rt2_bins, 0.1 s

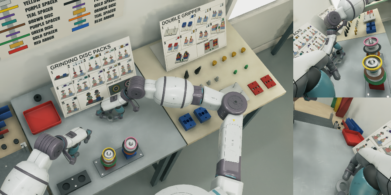R 759 -59 28, -15 9 -98, 50 86 1, 15, tips 24 32 134, 26 81 135, 8 54 85. L 632 150 158, -12 -8 -99, -52 86 0, 29, tips 25 -24 134, 25 -92 135, 9 -55 93. Base. Camera 86 334 1676, 36 -33 -87, -50 -86 11

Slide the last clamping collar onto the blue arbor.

0 116 128 141 128 128 128 255 128 128 128 128 128 128 128 128 128 143 139 125 130 126 129 192 128 128 128 128 128 128 128 128 128 128 128 128
